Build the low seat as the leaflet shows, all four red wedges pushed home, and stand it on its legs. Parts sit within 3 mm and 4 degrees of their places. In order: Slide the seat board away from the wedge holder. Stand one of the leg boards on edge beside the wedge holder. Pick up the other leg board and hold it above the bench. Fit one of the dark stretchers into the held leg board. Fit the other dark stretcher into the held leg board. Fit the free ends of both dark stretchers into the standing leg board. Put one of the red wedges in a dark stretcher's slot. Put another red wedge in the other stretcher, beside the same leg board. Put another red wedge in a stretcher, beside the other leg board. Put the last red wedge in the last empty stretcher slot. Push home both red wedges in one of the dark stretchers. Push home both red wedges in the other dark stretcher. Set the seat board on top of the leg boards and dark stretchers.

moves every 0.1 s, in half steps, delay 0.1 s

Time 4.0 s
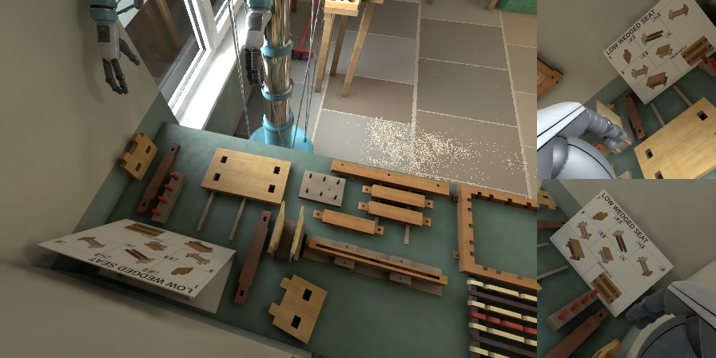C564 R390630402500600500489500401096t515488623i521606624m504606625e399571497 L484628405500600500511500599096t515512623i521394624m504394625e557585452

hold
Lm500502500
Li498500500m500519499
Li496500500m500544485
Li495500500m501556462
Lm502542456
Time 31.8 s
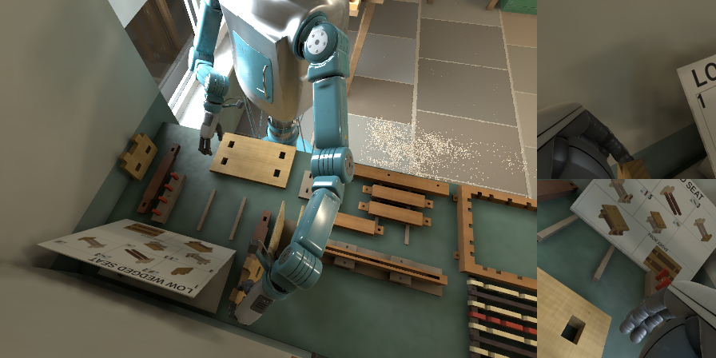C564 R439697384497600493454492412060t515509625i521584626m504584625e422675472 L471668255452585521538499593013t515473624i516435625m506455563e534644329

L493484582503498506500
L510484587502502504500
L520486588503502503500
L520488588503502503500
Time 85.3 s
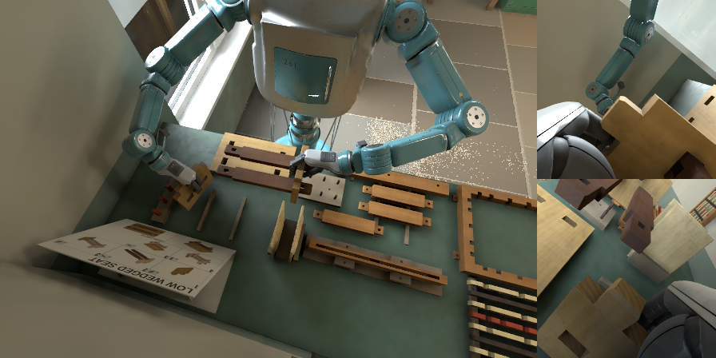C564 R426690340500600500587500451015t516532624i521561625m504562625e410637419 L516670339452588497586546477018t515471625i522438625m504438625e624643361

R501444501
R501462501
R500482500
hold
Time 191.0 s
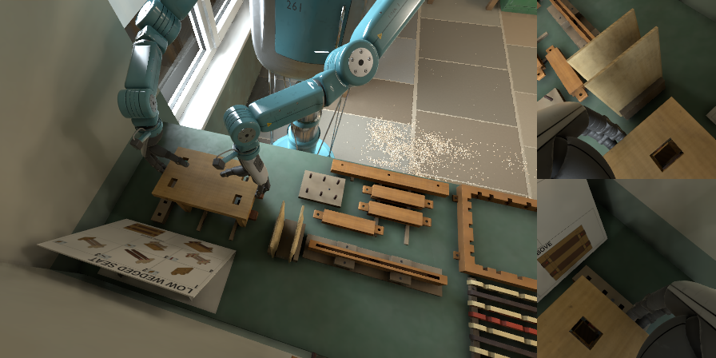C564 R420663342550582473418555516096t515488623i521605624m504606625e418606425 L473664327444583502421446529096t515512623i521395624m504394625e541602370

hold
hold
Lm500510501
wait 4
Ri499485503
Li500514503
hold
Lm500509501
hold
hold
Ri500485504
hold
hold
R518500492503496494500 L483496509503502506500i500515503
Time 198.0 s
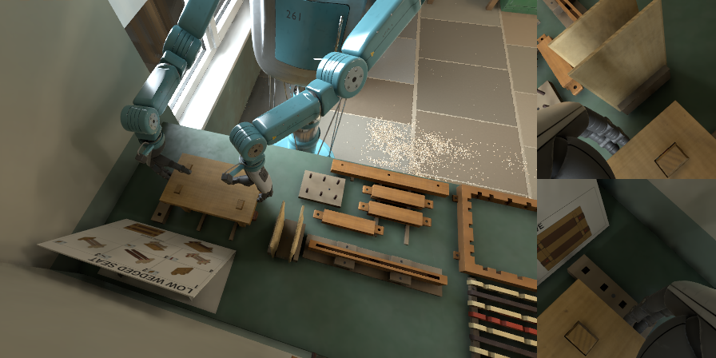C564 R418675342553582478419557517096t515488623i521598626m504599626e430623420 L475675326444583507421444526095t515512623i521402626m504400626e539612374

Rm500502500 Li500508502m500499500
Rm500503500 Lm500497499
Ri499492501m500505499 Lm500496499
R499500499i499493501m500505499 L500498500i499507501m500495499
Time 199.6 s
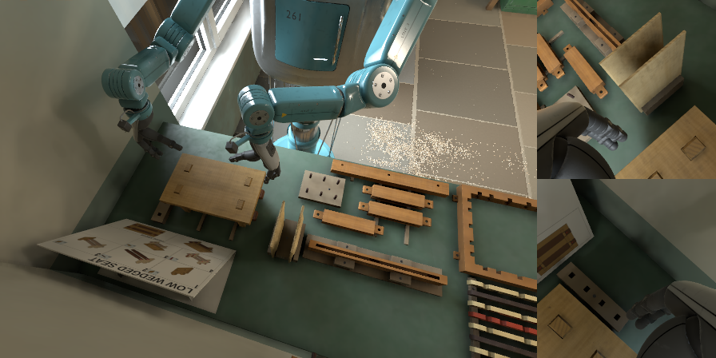C564 R418653352553581477420557516096t515488623i521606624m504606625e423621427 L480653335443582506422444527096t515512623i521395625m504394625e554612363

R517470547e467488543 L510470549e517496491
R512484532e477490528 L507484531e510494492
L502494513e504496496
hold
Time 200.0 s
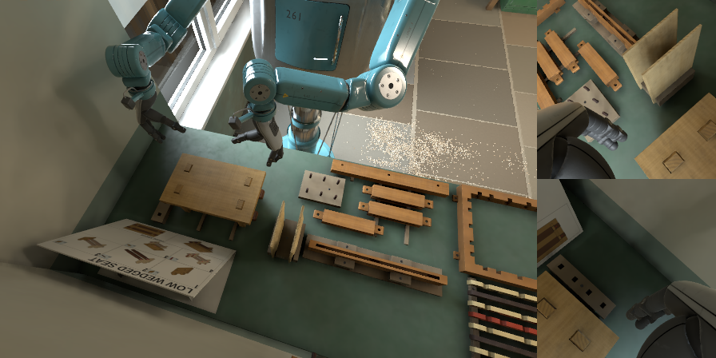C564 R421648361553581477420557516096t515488623i521606624m504606625e416620436 L482648344443582507422444527096t515512623i521395625m504394625e558611361

hold
hold
hold
hold
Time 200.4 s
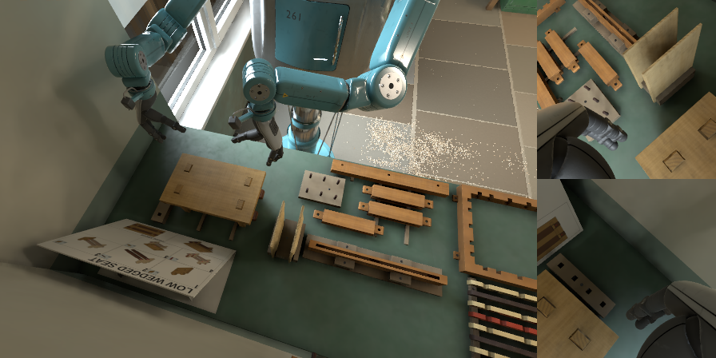C564 R421648361554581478420558516096t515488623i521606624m504606625e416620436 L482648344443582507422444526096t515512623i521395625m504394625e558611360

hold
hold
hold
hold
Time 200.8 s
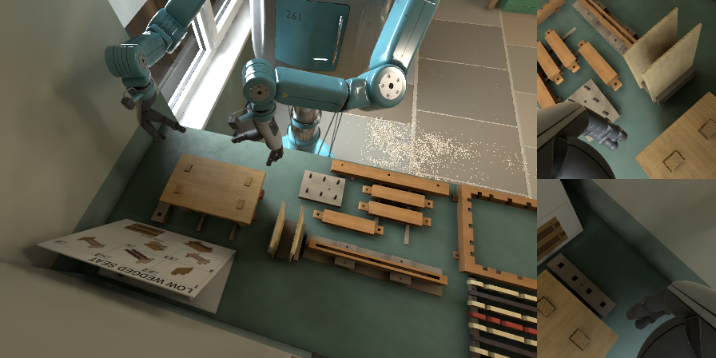C564 R421648361554581478420558516096t515488623i521606624m504606625e416620436 L482648344443582507422444526096t515512623i521395625m504394625e557611360

hold
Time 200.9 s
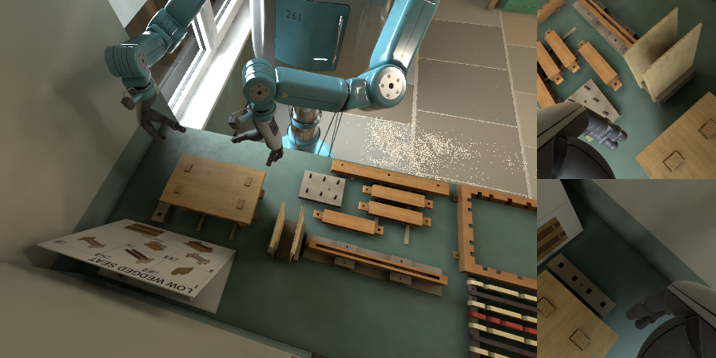C564 R421648361554581478420558516096t515488623i521606624m504606625e416620436 L482648344443582507422444526096t515512623i521395625m504394625e557611360

hold
hold
hold
hold
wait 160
done
